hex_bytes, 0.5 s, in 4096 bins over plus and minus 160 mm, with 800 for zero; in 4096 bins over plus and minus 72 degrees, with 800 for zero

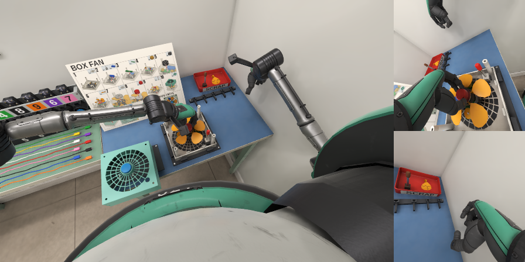R 226 469 494, -1 100 1, 36 0 93, 20, tips 17 22 106, 17 72 108, 6 43 75, -10 40 66, -21 39 60. L -35 536 339, 1 100 0, -70 0 -72, 23, tips 15 -29 124, 24 -66 125, 5 -67 125, -10 -41 57, -21 -41 52. Base. Head -15 59. Camera 1435, 0 86 51, 100 0 0

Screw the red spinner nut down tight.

800800800800800800C9C8008008008008008008008008008008008008008008007DD7F77F57FC7F9B71E9E7F980E8008008008008008008007F97E17F17FC7F57E8800800800800800
